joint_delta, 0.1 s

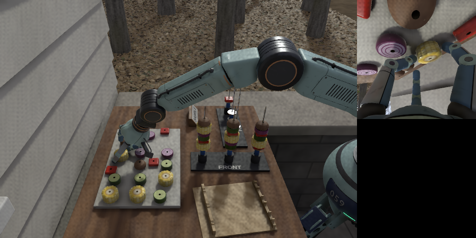R joints 29 53 59 -16 30 1, 623 -430 33, 32 -42 -85, 88 -19 43, 57, tips 0 -8 146, 55 32 147, -33 19 147. Torso joints 211. Base. Camera 724 313 656, -31 -76 -57, -92 38 -1

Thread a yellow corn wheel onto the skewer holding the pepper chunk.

R500500500500500500499t500501500i497498500m500500500 B500500500
